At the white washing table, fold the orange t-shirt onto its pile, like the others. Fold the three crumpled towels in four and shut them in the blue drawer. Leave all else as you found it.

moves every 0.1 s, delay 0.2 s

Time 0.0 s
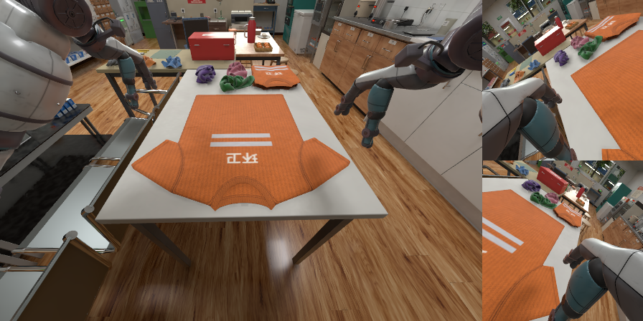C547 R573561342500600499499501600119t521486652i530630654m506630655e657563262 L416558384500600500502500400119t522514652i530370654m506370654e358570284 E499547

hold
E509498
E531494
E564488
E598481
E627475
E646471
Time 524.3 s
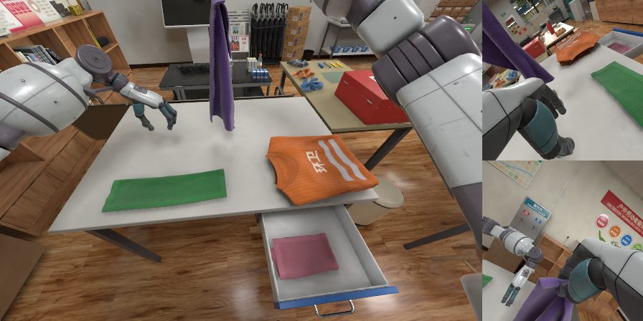C549 R479509411453588500412453500000t522549653i529568655m506564654e583528336 L416598385500600500402500481053t522479653i530406655m506405654e355561280 E494549

hold
hold
hold
hold
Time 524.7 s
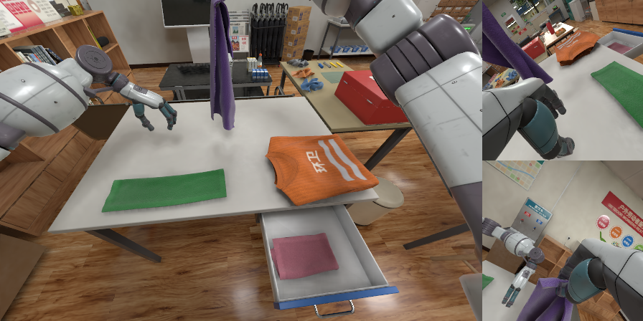C549 R479508411453588499412453499000t522549653i529568655m506564654e582527336 L416598385500600500402500481053t522479653i530406655m506405654e355561280 E494549

hold
hold
hold
hold
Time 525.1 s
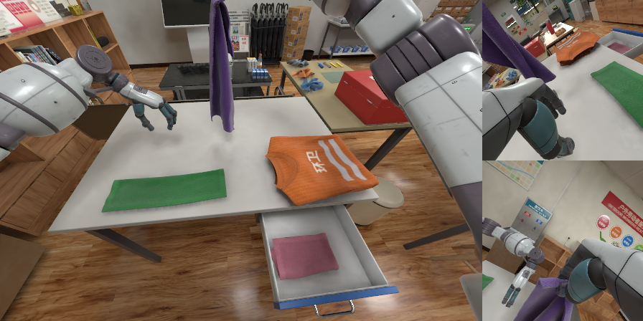C549 R479508411453588499412453499000t522549653i529568655m506564654e582527336 L416598385500600500402500481053t522479653i530406655m506405654e355561280 E494549

hold
hold
hold
hold
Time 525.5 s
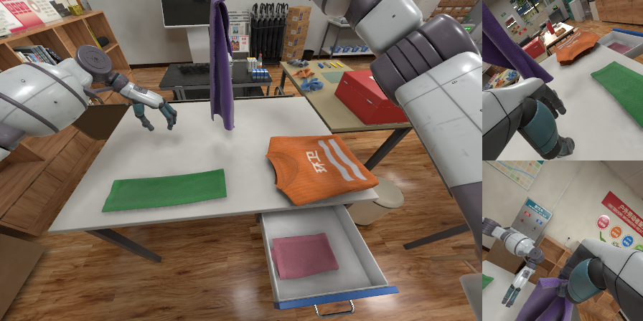C549 R479508411453588499412453499000t522549653i529568655m506564654e582527336 L416598385500600500402500481053t522479653i530406655m506405654e355561280 E494549

hold
hold
hold
hold
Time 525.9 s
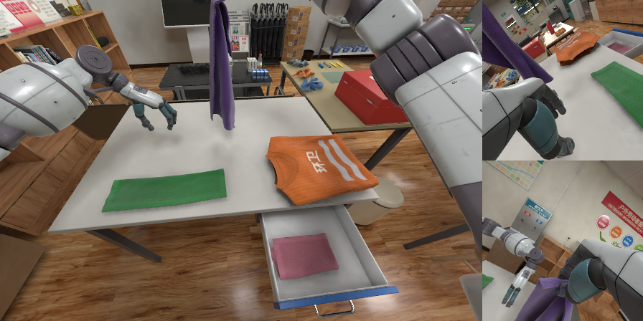C549 R479508411453588499412453499000t522549653i529568655m506564654e582527336 L416598385500600500402500481053t522479653i530406655m506405654e355561280 E494549

hold
hold
hold
hold
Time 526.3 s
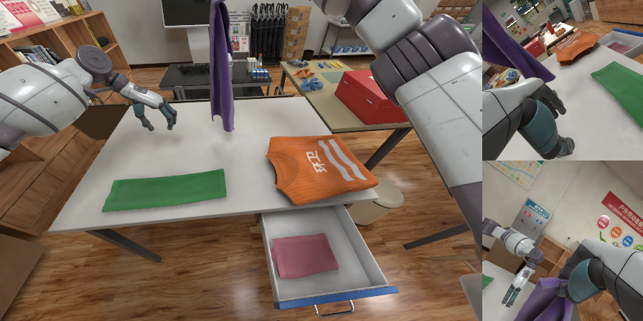C549 R479508411453588499412453499000t522549653i529568655m506564654e582527336 L416598385500600500402500481053t522479653i530406655m506405654e355561280 E494549

hold
hold
hold
hold
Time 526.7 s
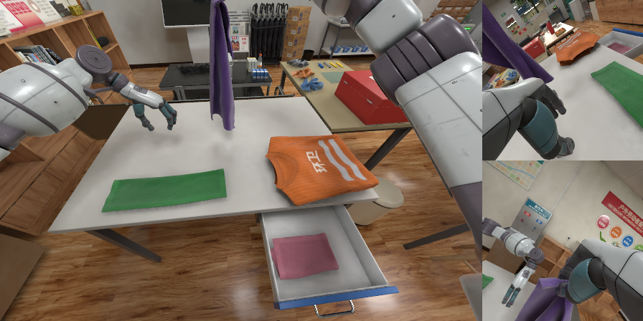C549 R479508411453588499412453499000t522549653i529568655m506564654e582527336 L416598385500600500402500481053t522479653i530406655m506405654e355561280 E494549

hold
hold
hold
hold
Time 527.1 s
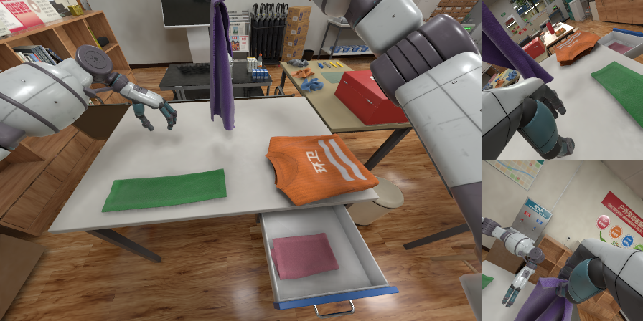C549 R479508411453588499412453499000t522549653i529568655m506564654e582527336 L416598385500600500402500481053t522479653i530406655m506405654e355561280 E494549

hold
hold
hold
hold
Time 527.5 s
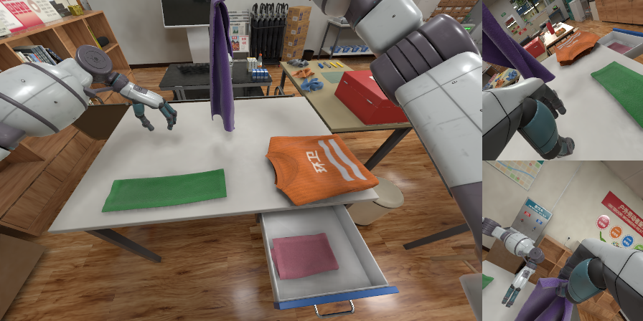C549 R479508411453588499412453499000t522549653i529568655m506564654e582527336 L416598385500600500402500481053t522479653i530406655m506405654e355561280 E494549

hold
hold
hold
hold
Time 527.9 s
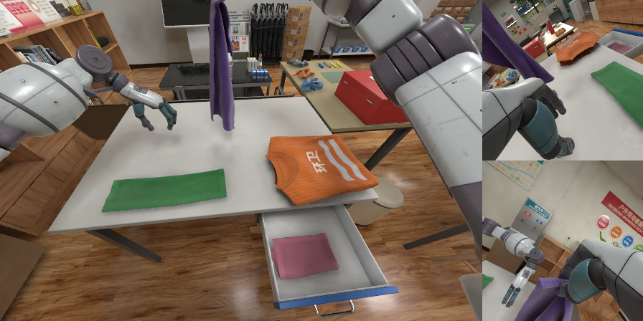C549 R479508411453588499412453499000t522549653i529568655m506564654e582527336 L416598385500600500402500481053t522479653i530406655m506405654e355561280 E494549

hold
hold
hold
hold
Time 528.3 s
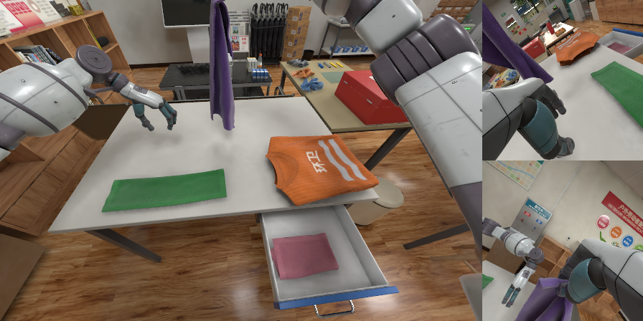C549 R479508411453588499412453499000t522549653i529568655m506564654e582527336 L416598385500600500402500481053t522479653i530406655m506405654e355561280 E494549

hold
hold
hold
hold
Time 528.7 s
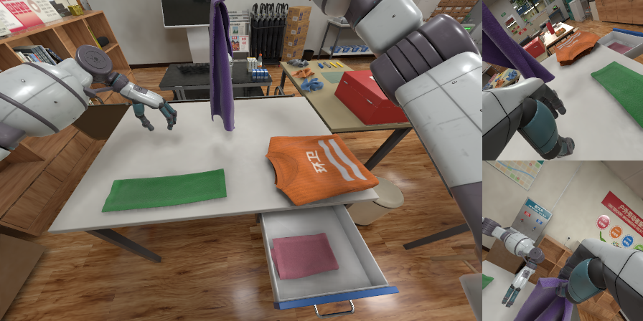C549 R479508411453588499412453499000t522549653i529568655m506564654e582527336 L416598385500600500402500481053t522479653i530406655m506405654e355561280 E494549

hold
hold
hold
hold
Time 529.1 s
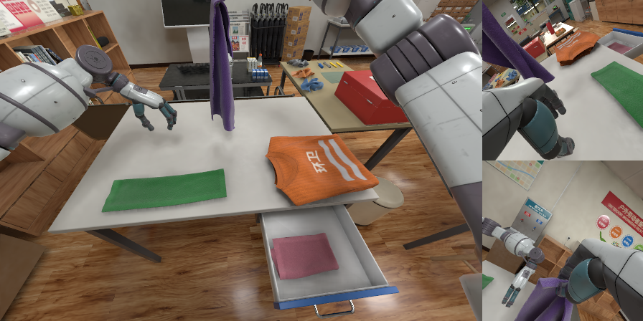C549 R479508411453588499412453499000t522549653i529568655m506564654e582527336 L416598385500600500402500481053t522479653i530406655m506405654e355561280 E494549

hold
hold
hold
hold
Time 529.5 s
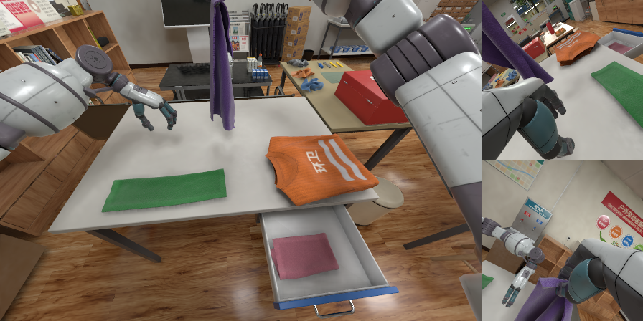C549 R479508411453588499412453499000t522549653i529568655m506564654e582527336 L416598385500600500402500481053t522479653i530406655m506405654e355561280 E494549

hold
hold
hold
hold
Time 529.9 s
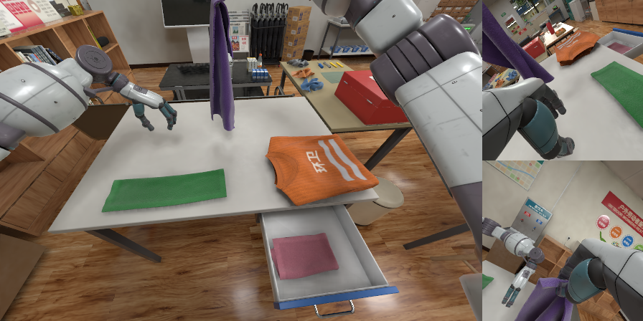C549 R479508411453588499412453499000t522549653i529568655m506564654e582527336 L416598385500600500402500481053t522479653i530406655m506405654e355561280 E494549

hold
hold
L503499498502501500500i500502500m500501500
L506498497504502500500t500496500i500505500m500505500
L509497495506503500500i500504500
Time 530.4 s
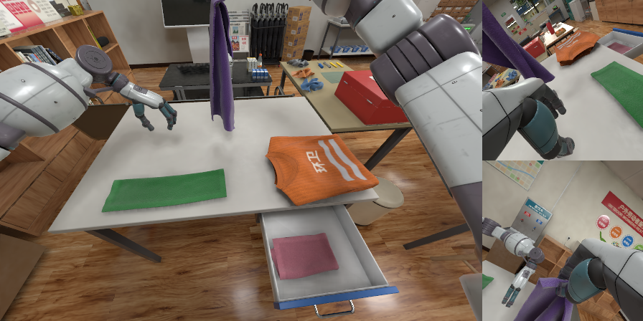C549 R479508411453588499412453499000t522549653i529568655m506564654e582527336 L416598385500600500402500481053t522479653i530406655m506405654e355561280 E494549

L512496495508504499500t500496500m500504500
L516495494511505499500i500502500m500501500
L518494494512506499500t500494499i500505499m500502499
L519494495513506499500t500499500i500500499m500501500
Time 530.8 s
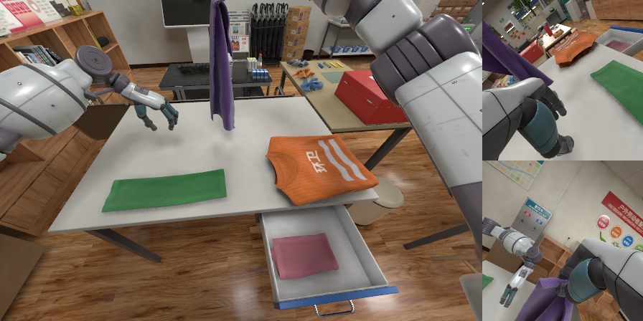C549 R479508411453588499412453499000t522549653i529568655m506564654e582527336 L419597384500600508401501485045t522475653i530410655m506410654e353562278 E494549

L519495496513505499500i500499500
L519495497513505499500
L519496497512506499500e496502493
L519497498512506499500
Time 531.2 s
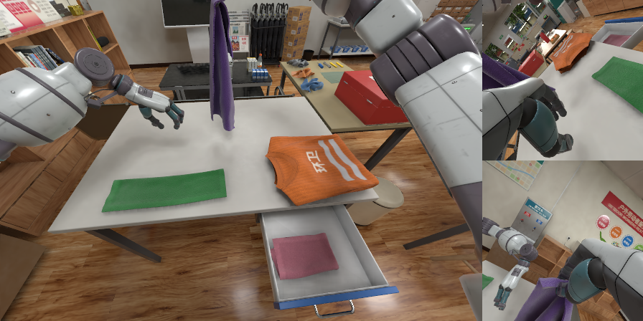C549 R479508411453588499412453499000t522549653i529568655m506564654e582527336 L427595383502597525400504493041t522473653i530412654m506411654e351564274 E494549

L519497499513506499500
L520498500513506499500
L519498501513506500500
L519498503513506500500
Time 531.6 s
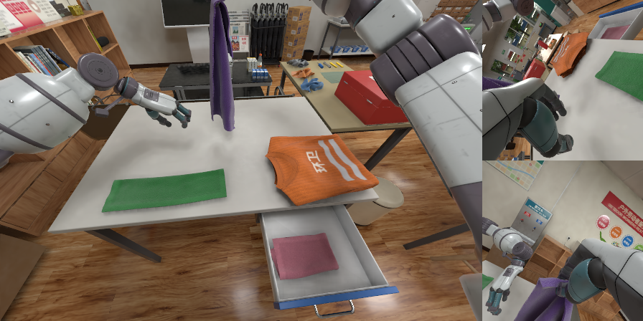C549 R479508411453588499412453499000t522549653i529568655m506564654e582527336 L435593382506591541400505502042t522473653i530411655m506411654e349566271 E494549

L519498505513506499500
L520499506513506499500
L519499507513506499500
L519499509513506499500e505508503
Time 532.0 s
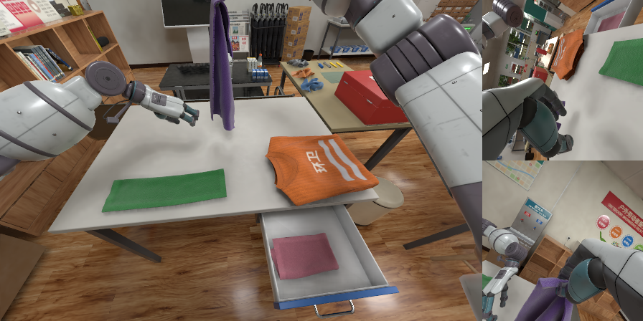C549 R479508411453588499412453499000t522549653i529568655m506564654e582527336 L443592384510582557401504511042t522473653i530411655m506411654e350569270 E494549

L519499510512505499500
L518499510511505499500
L516500509510504500500
L512500508508504500500
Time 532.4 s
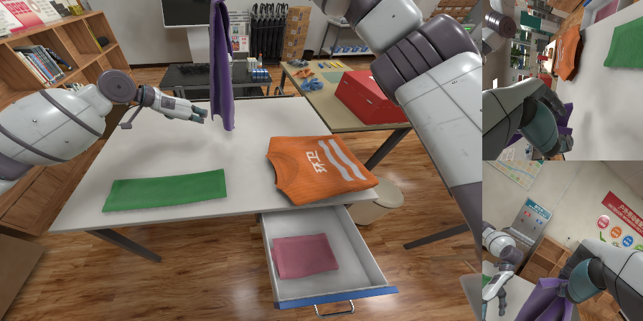C549 R479508411453588499412453499000t522549653i529568655m506564654e582527336 L451591388516571569402503520042t522473653i530411655m506411654e352573272 E494549

L508500506506503500500
L503500503
hold
hold
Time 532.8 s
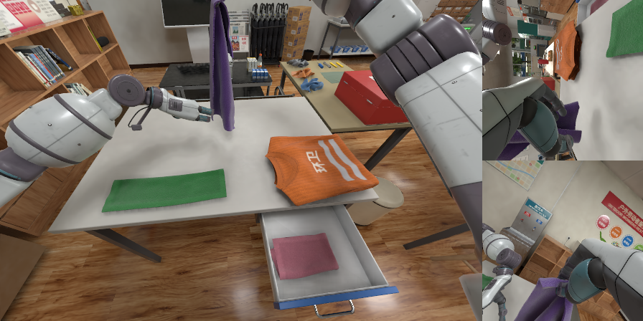C549 R479509411453588499412453499000t522549653i529568655m506564654e582527336 L456591392520562576403500525042t522473653i530411655m506411654e355576273 E494549

hold
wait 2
L501501502
L502502504
L503503507
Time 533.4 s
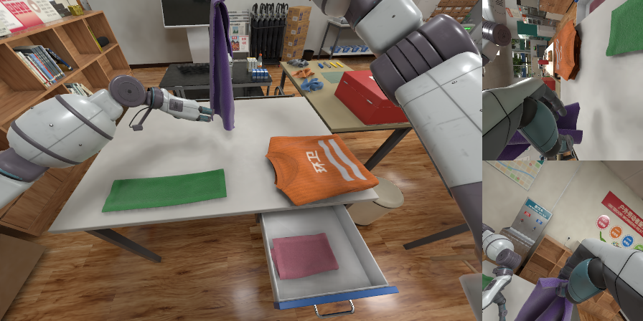C549 R479509411453588499412453499000t522549653i529568655m506564654e582527336 L457590392520562576403500525042t522473653i530411655m506411654e355576273 E494549

L503503509
L504504512
L504505513
L504507513501499499500
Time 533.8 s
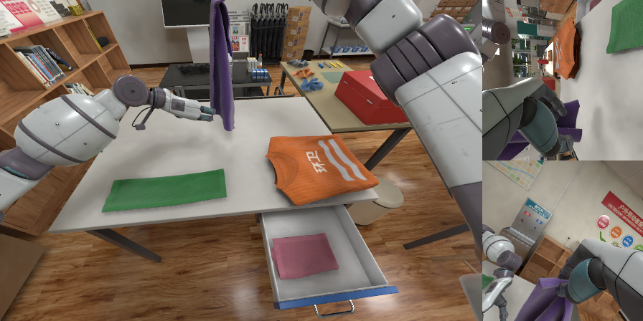C549 R479509411453588499412453499000t522549653i529568655m506564654e582527336 L458592395520562576403500525042t522473653i530411655m506411654e357577275 E494549

L504507512
L503507513
L503506513e507500509
L504507513
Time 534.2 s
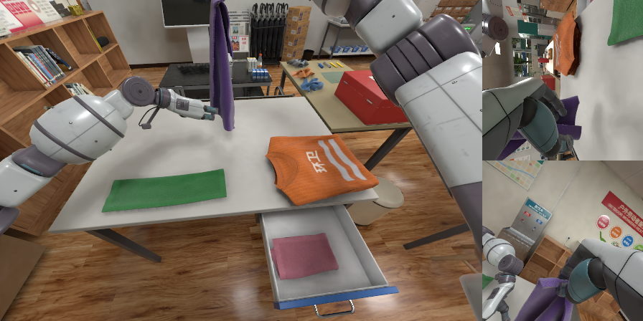C549 R479509411453588499412453499000t522549653i529568655m506564654e582527336 L459594400520561576403501525042t522473653i530411655m506411654e360579278 E494549

L504507512
L504508511
L503508511
L503509512
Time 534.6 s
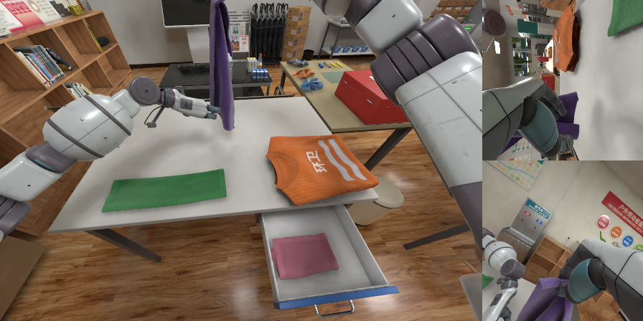C549 R479508411453588499412453499000t522549653i529568655m506564654e582527336 L461596405520561577403501525042t522473653i530411655m506411654e363580282 E494549

L503509512
L504509511
L503509511
L502509510
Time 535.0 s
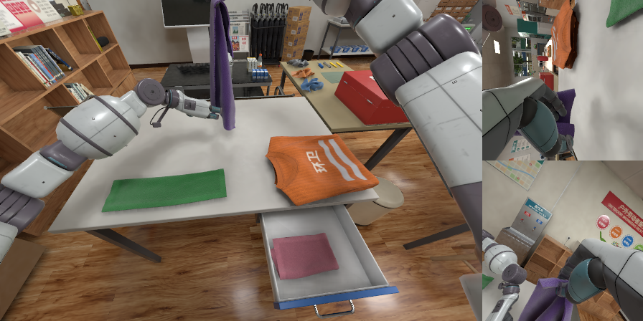C549 R479508411453588499412453499000t522549653i529568655m506564654e582527336 L462600410520561577403501525042t522473653i530411655m506411654e367582285 E494549

L502508508
L502506506
L501504505
hold
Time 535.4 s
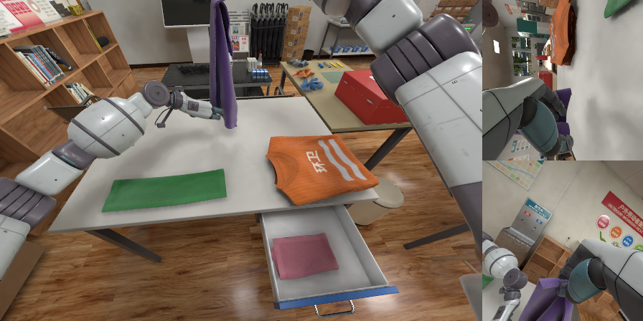C549 R479508411453588499412453499000t522549653i529568655m506564654e582527336 L463604414520561577403501525042t522473653i530411655m506411654e370584287 E494549

hold
hold
hold
hold
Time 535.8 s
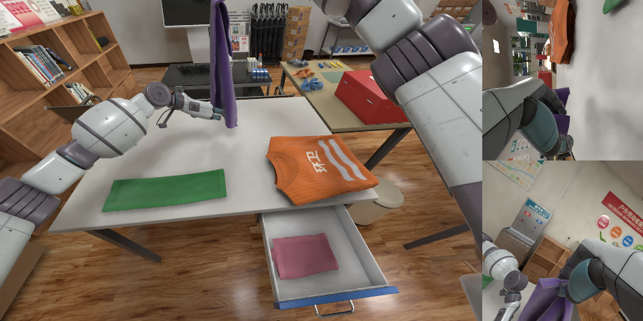C549 R479508411453588499412453499000t522549653i529568655m506564654e582527336 L463605416520561577403501525042t522473653i530411655m506411654e371584288 E494549

hold
hold
hold
hold
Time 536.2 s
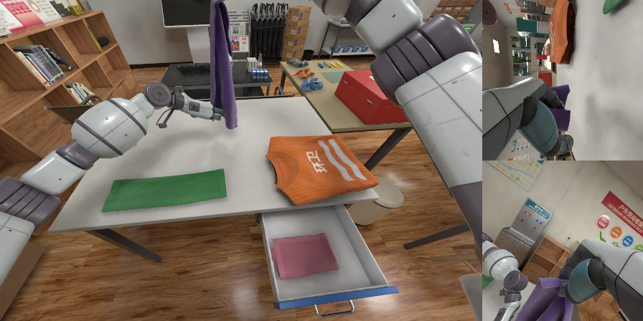C549 R479508411453588499412453499000t522549653i529568655m506564654e582527336 L463605416520561577403501525042t522473653i530411655m506411654e371584288 E494549

hold
hold
Lt500498500i500503500m500503500
Lt500496500i500505500m500505500
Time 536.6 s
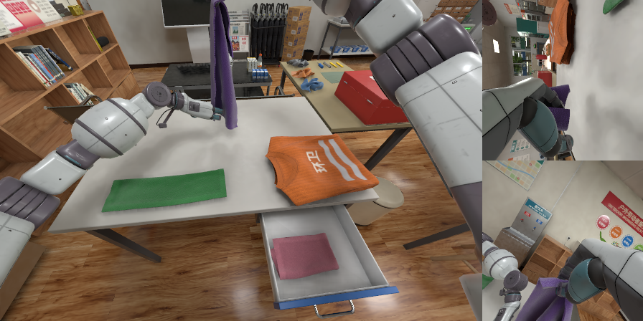C549 R479508411453588499412453499000t522549653i529568655m506564654e582527336 L463605416520561577403501525042t522473653i530411655m506411654e371584288 E494549

Li500505500m500505500
Lt499497500i500505500m500505500
Lt499497500i500505500m500505500
Lt500497500i500505500m500505500
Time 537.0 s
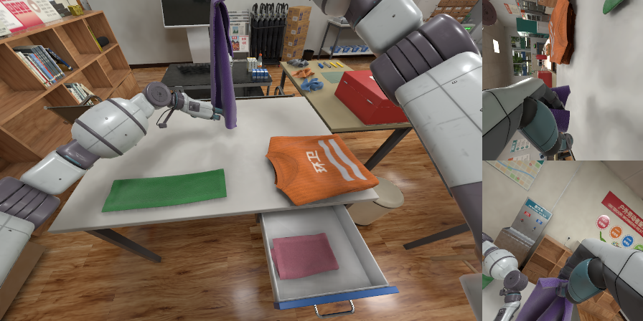C549 R479508411453588499412453499000t522549653i529568655m506564654e582527336 L463605416520561577403500525035t522470653i530415655m506415654e371584288 E494549

Lt500497500i500505500m500505500
Lt500497500i500506500m500505500
Lt500496500i500506500m500505500
Li500506500m500505500
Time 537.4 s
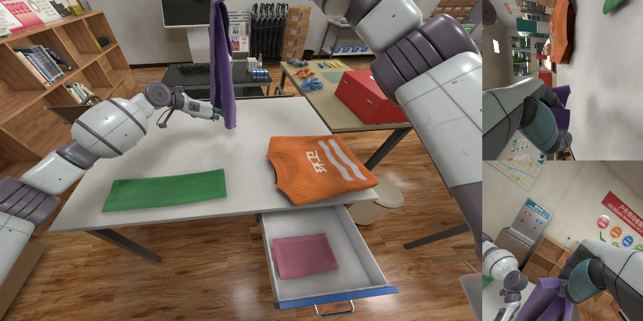C549 R479508411453588499412453499000t522549653i529568655m506564654e582527336 L463605416520561577403501525026t521467653i530421655m506421654e371584288 E494549

Lt500496500i500506500m500505500
Lt500496500i500506500m500505500
Lt500496500i500506500m500505500
Lt500496501i500506500m500505500
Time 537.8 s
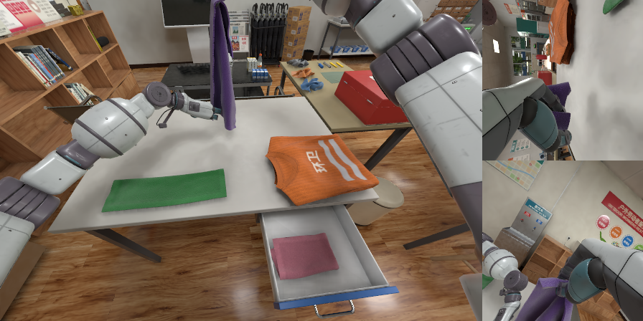C549 R479508411453588499412453499000t522549653i529568655m506564654e582527336 L463605416520561577403501525015t522463653i530428655m506427655e371584288 E494549

Lt500496500i500507499m500505500
Lt500495500i500506499m500505500
Lt500494500m500505500
Lt500494500m500505500
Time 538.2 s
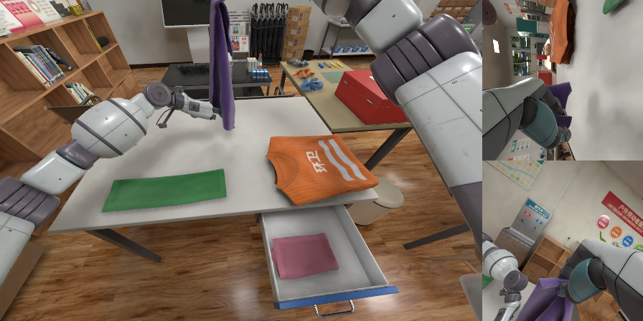C549 R479508411453588499412453499000t522549653i529568655m506564654e582527336 L463605416520561577403501525004t522459654i530435655m506433655e371584288 E494549

Lt500492499
Lt500492498i500506498m500503499
Lt501481494i499513495m500506496
Lt502472489i499519492m501510494
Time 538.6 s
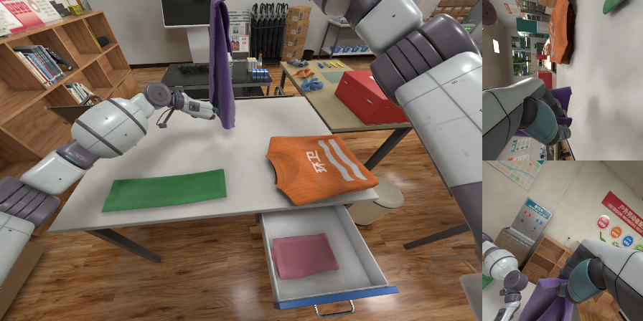C549 R479508411453588499412453499000t522549653i529568655m506564654e582527336 L463605416520561577403501525000t522457654i530436655m506437656e371584288 E494549

Lt503469488i498521491m501511494
hold
Li493516492
Li496517492
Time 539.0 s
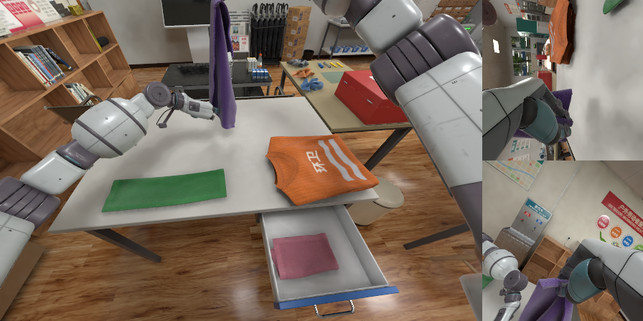C549 R479508411453588499412453499000t522549653i529568655m506564654e582527336 L463605415520561577403500525000t524454654i536440654m506439654e371584288 E494549

Li497518492
hold
hold
hold
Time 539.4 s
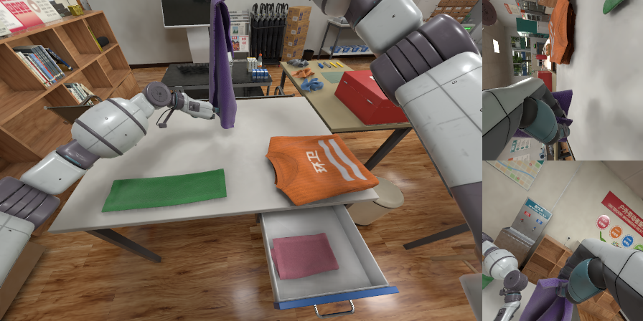C549 R479508411453588499412453499000t522549653i529568655m506564654e582527336 L463605415520561577403500525000t521453653i528438655m505440654e371584288 E494549

hold
hold
hold
hold
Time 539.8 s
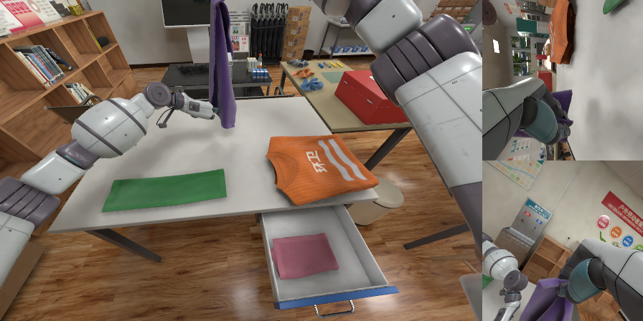C549 R479508411453588499412453499000t522549653i529568655m506564654e582527336 L463605415520561577403500525000t522454654i530439655m505440654e371584288 E494549

hold
hold
hold
hold
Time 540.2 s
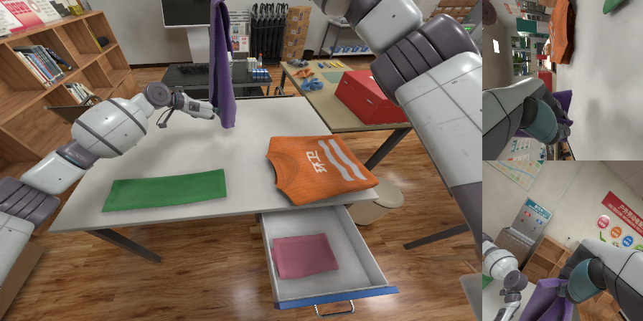C549 R479508411453588499412453499000t522549653i529568655m506564654e582527336 L463605415520561577403500525000t522454654i530439655m505440654e371584288 E494549

hold
hold
hold
hold
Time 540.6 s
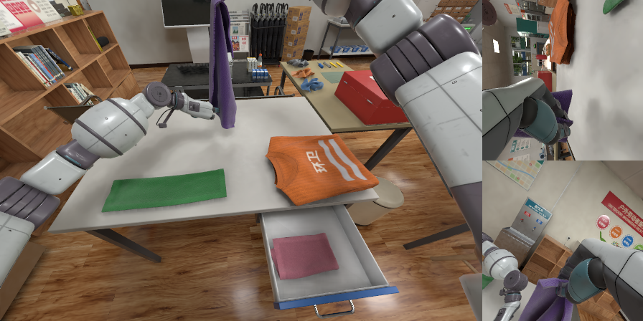C549 R479508411453588499412453499000t522549653i529568655m506564654e582527336 L463605415520561577403500525000t522454654i530439655m505440654e371584288 E494549

hold
hold
hold
R501499501 L497498500499500500500
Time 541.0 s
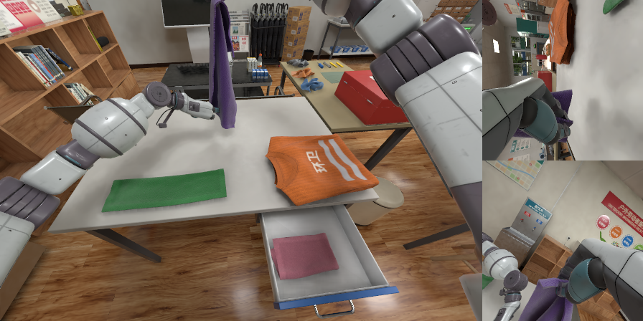C549 R479508411453588499412453499000t522549653i529568655m506564654e582527336 L463605415520561577403500525000t522454654i530439655m505440654e371584288 E494549

R503498501 L494495500
R505497502 L490490500499499500500
R506497502500499501500 L487488500498498501500
R507497503 L483485500e491486499
